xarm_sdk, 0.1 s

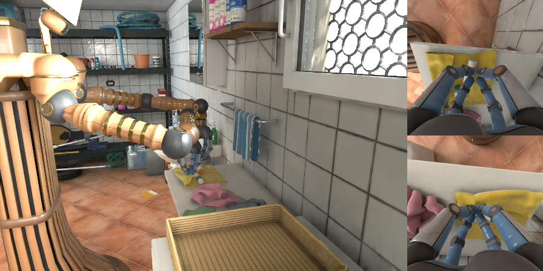R 609 -54 68, 0 0 -100, 68 73 0, 2, tips 0 -11 179, 9 0 178, -1 11 178, -13 3 180. L 727 110 86, 0 1 -100, 68 73 0, 14, tips 0 17 179, 16 0 179, 0 -16 179, -17 0 179. Base. Camera 264 -1393 611, 29 92 -25, 95 -31 -1
right.set_servo_cartesian([609.3, -54.1, 67.8, 179.9, -0.2, 136.9])
right.set_gripper_position(10)
right.move_thumb(0.0, -10.5, 178.7)
right.move_index(8.8, 0.4, 178.3)
right.move_middle(-1.0, 11.4, 178.0)
right.move_ring(-12.7, 2.8, 179.6)
left.set_servo_cartesian([727.2, 109.8, 86.3, 179.9, -0.4, 136.8])
left.set_gripper_position(59)
left.move_thumb(0.0, 16.8, 179.1)
left.move_index(16.1, 0.4, 178.7)
left.move_middle(0.1, -16.3, 178.8)
left.move_ring(-16.9, 0.0, 178.7)
base.move(0.0, 0.0, 0.0)

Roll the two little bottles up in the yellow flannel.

right.set_servo_cartesian([609.3, -54.0, 67.9, 179.9, -0.2, 136.9])
right.set_gripper_position(0)
right.move_thumb(0.0, 4.4, 169.5)
right.move_index(-12.7, -0.2, 163.9)
right.move_middle(0.0, -9.5, 164.8)
right.move_ring(11.3, 0.1, 164.8)
left.set_servo_cartesian([724.6, 106.4, 85.3, 179.9, -0.4, 135.8])
left.set_gripper_position(105)
left.move_thumb(0.0, 23.8, 179.1)
left.move_index(23.6, 0.4, 178.7)
left.move_middle(0.0, -23.8, 178.8)
left.move_ring(-23.9, 0.0, 178.7)
